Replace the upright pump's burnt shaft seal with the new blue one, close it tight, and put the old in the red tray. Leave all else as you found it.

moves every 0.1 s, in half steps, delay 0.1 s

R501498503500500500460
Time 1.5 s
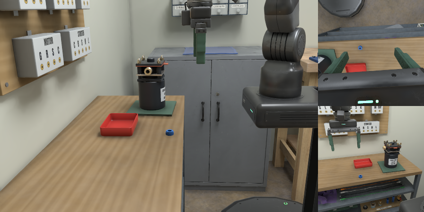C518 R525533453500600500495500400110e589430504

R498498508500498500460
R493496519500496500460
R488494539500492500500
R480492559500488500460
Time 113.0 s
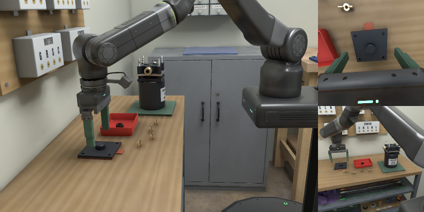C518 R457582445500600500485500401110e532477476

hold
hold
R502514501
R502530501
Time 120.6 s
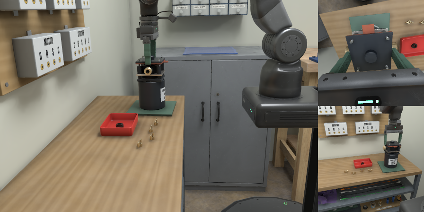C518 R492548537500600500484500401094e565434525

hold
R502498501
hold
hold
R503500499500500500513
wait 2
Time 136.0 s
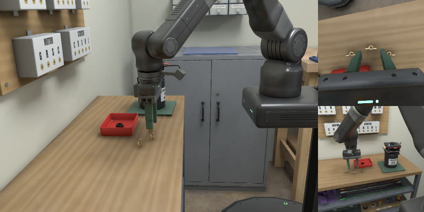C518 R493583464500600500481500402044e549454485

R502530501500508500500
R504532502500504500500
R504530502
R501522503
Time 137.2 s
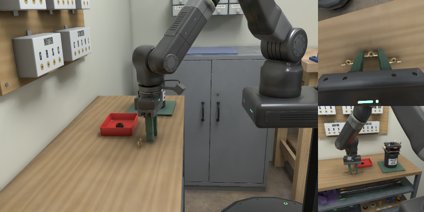C518 R493592464500600500477500403031e545459482

hold
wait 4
R501490503
R503480504
R503472504500496500500
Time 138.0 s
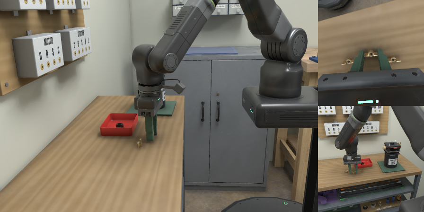C518 R493590464500600500477500403031e546458483

R502466505500490500500
R502454510500484500500
R503440517500478500500
R505424527500472500500
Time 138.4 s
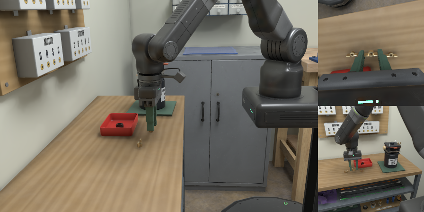C518 R493580466500600500488500401031e551452487

R506414538500468500500
R507410550500466500500
R509412560500464500500
R510416567500462500500
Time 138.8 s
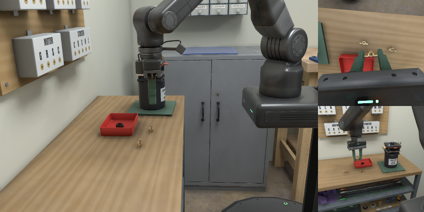C518 R494560478500600499517499402031e560442498

R508420571500462500500
R509424573503464499500
R511428579503464499500
R511432583500462500500
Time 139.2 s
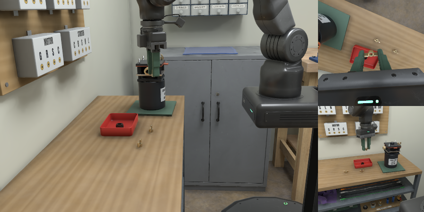C518 R495545492500600500541500409031e570434509

R512436586500462500500
R512444590502464501500
R511450592502464501500
R510466589501466498500
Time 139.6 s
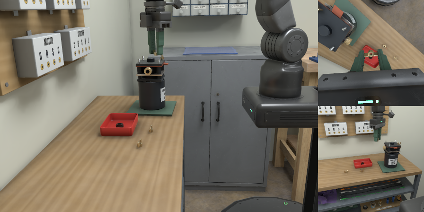C518 R498533511500600499564500423031e579430519

R511482583501470498500
R509506564502474501500
R507524546502478501500
R505532527
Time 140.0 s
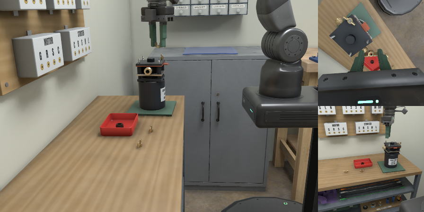C518 R499534526500600500579500439031e580429523

R502528514500494500500
R502516505
hold
hold
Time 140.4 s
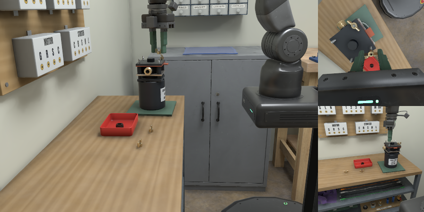C518 R499537527500600500580500440031e578430523

hold
hold
hold
R501500498
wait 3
R502508501
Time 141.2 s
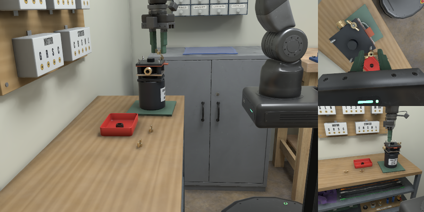C518 R499538527500600500580500440031e578430523

R500518500
R500522500
R503520499
R503520499
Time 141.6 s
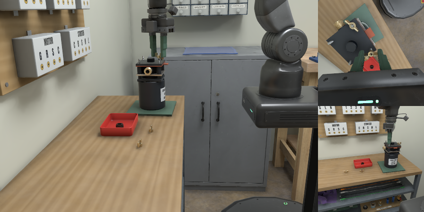C518 R499542527500600500580500440031e575431522

R502520501500508500500
R502514501500544500500
R502504501500582500500
R503500499500602500500
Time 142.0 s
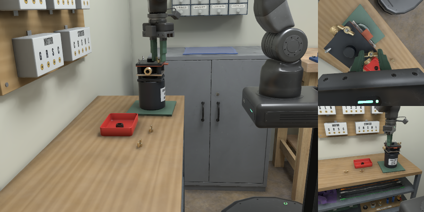C518 R499545527500600500557500418031e573431522

R503500499500598500500
R503500499500562500500
hold
hold
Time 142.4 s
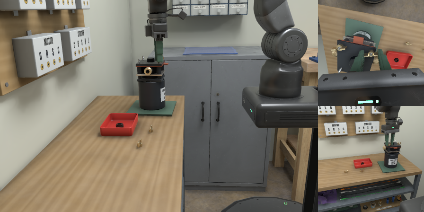C518 R499545527500600500514500401031e574431522

hold
R503500499500500500513
hold
hold
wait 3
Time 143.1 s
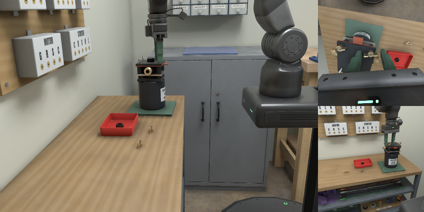C518 R499545527500600500514500401044e574431522

R502492501
R502478501
R501470498
R500468496
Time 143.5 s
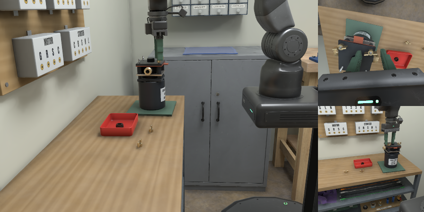C518 R499541527500600500514500401044e576430522

R499472484500502500500
R493476463500506500500
R489488437500508500500
R484508414500508500500
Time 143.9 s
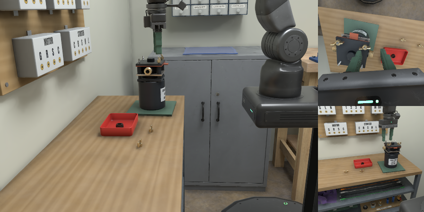C518 R498537519500600500510500401044e577430520

R481524402500510500500
R480534399500510500500
R480542399499510502500
R481546402497510501500
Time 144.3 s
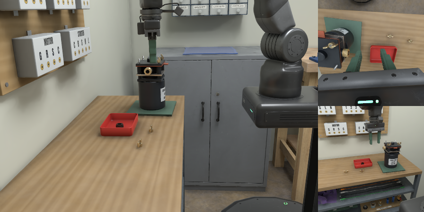C518 R493544497500600501503501400044e569434511

R482550404498510499500
R481554406498510499500
R483556407499510502500
R484558410499510502500
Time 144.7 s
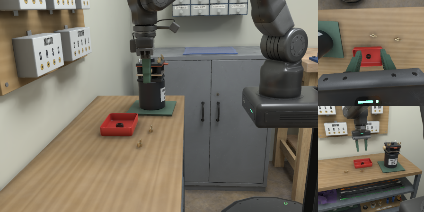C518 R489555476500600501495501400044e560441499

R484564414497510501500
R482570418497510501500
R487570427499510502500
R489568441499510502500
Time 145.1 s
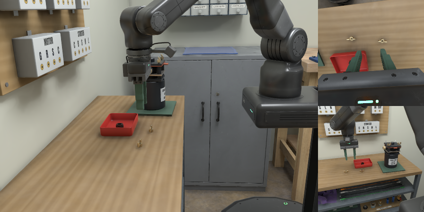C518 R485570458500600501488501401044e551452486

R492558461
R497544479
R500526491498502499500
R501510498
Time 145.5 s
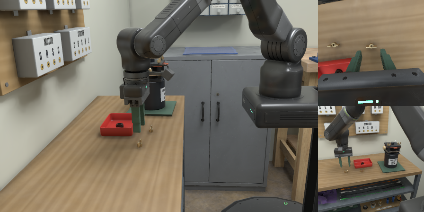C518 R484580452500600500485500401044e547459480

hold
hold
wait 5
R503502504499504502500
R503508504500506500500
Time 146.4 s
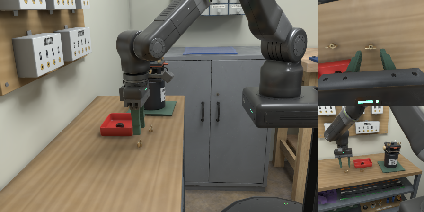C518 R484581452500600500484500401044e547459480

R501516503500510500500
R501522503500514500500
R501528503500510500500
R502534501500506500500
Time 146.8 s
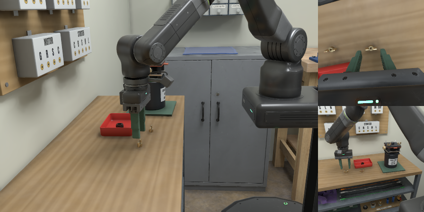C518 R484585452500600500476500403044e545462478

R502532501
R504524502
R502512501
R502502501
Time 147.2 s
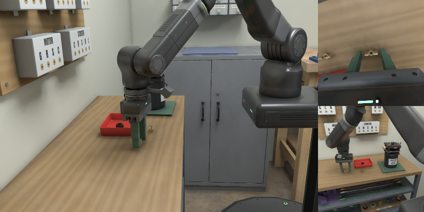C518 R484591452500600500474500403044e542465477

hold
R501498503500500500460
R501498503500500500460
R502498501500500500460
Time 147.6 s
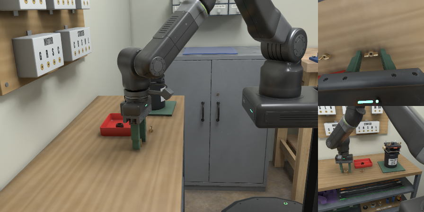C518 R484592452500600500474500403044e542465477

hold
R502498501499500502468
hold
R503498504500500500500
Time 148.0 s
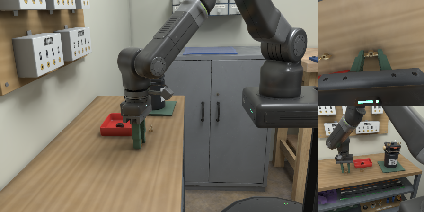C518 R484592452500600500474500403031e543465477

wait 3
R502498501
hold
hold
R502490501
R501480503
R502472505500494500500
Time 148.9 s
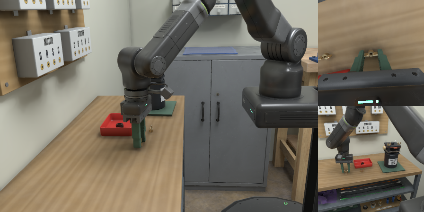C518 R484590452500600500474500403031e543464477

R502466510500490500500
R501454516500484500500
R500438527500478500500
R500426545500472500500
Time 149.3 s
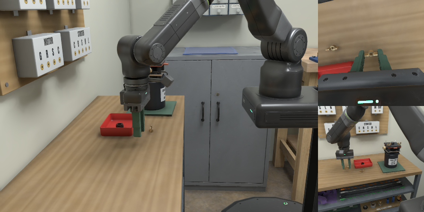C518 R484580456500600500486500401031e546458482

R501420558500468500500
R499420571500464500500
R500422578500462500500
R499426584500462500500
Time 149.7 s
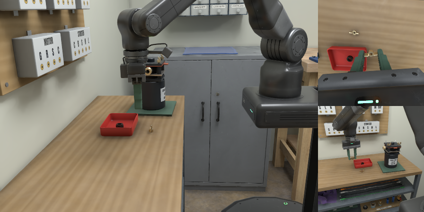C518 R483561472500600499516499401031e553447493

R500430587502464501500
R499434589502464501500
R500438591503462499500
R499440593501462498500
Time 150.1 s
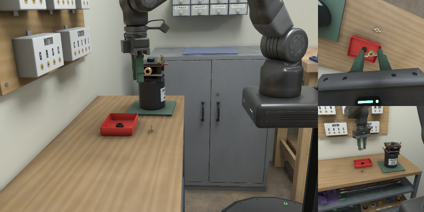C518 R483549489500600500539500408031e559440505

R498442595500464500500
R499446598500464500500
R498452599502462501500
R499460598502464501500
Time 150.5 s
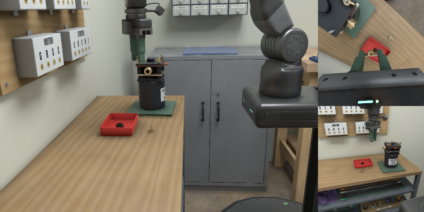C518 R482538510500600499563499423031e564436515

R500470591500468500500
R500486578500472500500
R500500564502478501500
R501514543502486501500
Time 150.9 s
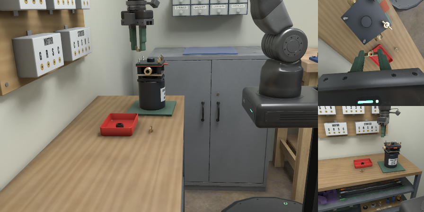C518 R482535527500600499578500438031e564435522

R502520523
R502514510
hold
hold
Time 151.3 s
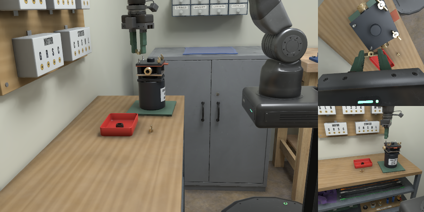C518 R482538530500600500580500439031e563435523

hold
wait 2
R501498498
hold
R503500499
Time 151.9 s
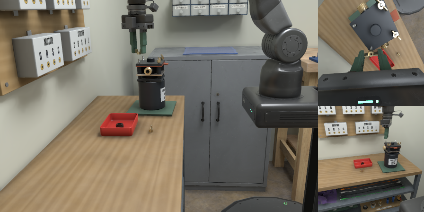C518 R481537530500600500580500439031e563435523

hold
hold
hold
R503508499
R503518499
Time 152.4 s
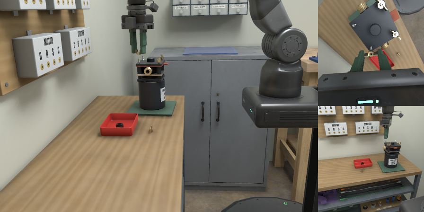C518 R481538530500600500580500439031e563436523

R503520499
R502518501
R502520501
R502520501500506500500
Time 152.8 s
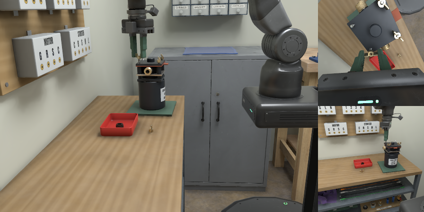C518 R481542530500600500580500439031e561437522

R504512500500542500500
R503502499500582500500
R503500499500602500500
R503500499500598500500
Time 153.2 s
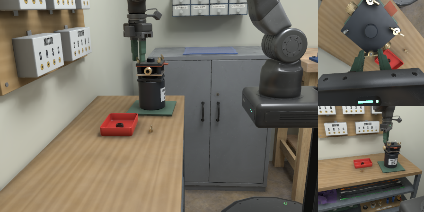C518 R481545530500600500549500413031e560437522

R504500500500562500500
hold
R504500500500504500500
hold
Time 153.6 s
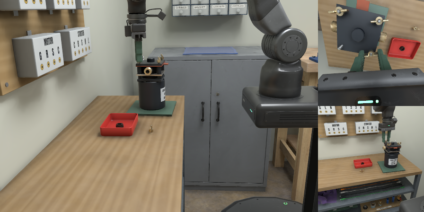C518 R481545530500600500513500401031e560437522

hold
R503500499500498500513
hold
hold
hold
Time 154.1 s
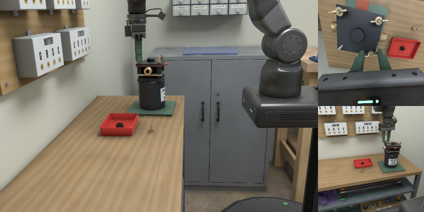C518 R481545530500600500514500401044e560437522

R502496501
R502484501
R502474501500500500500
R504470497
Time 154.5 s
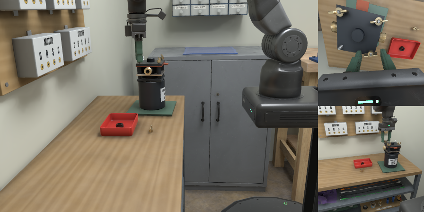C518 R481542530500600500514500401044e561436522

R504474491500502500500
R507474472500504500500
R511476450500506500500
R517484424500508500500
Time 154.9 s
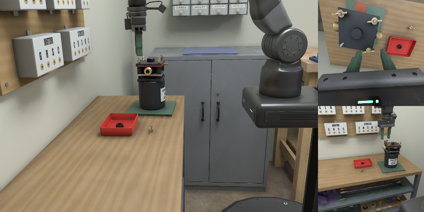C518 R483537524500600500511500401044e565435521

R520500408500510500500
R522516400500512500500
R522530400498512499500
R520546405498512499500
